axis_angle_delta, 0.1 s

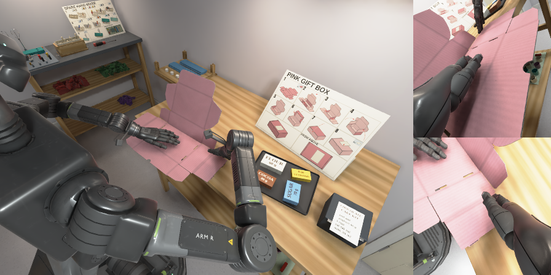R 413 -218 854, -49 10 -87, 79 47 -39, 31, tips 55 104 74, 26 143 97, 3 158 97, -18 147 96, -40 122 85. L 401 90 786, 16 -23 -96, -56 78 -28, 28, tips 55 -104 74, 26 -144 95, 9 -150 106, -18 -145 97, -40 -123 85. Base. Camera 12 -473 1530, 56 41 -72, 58 -81 0

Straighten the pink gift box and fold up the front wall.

right position: -1.2 0.2 0.9; rotation: -0.08 0.95 0.29 1.6; gripper: 2.9; thumb: 0.0 0.0 0.0; index: 0.0 0.0 0.0; middle: 0.2 -0.5 0.6; ring: 0.0 -0.4 0.4; little: 0.0 0.0 0.0
left position: -0.2 -0.1 -0.7; rotation: 0.75 0.63 -0.17 2.0; gripper: 1.3; thumb: 0.0 0.0 0.0; index: 0.0 0.1 0.2; middle: 0.1 1.0 0.9; ring: 0.0 0.1 0.0; little: 0.0 0.0 0.0
base: 0.0 0.0 0.0
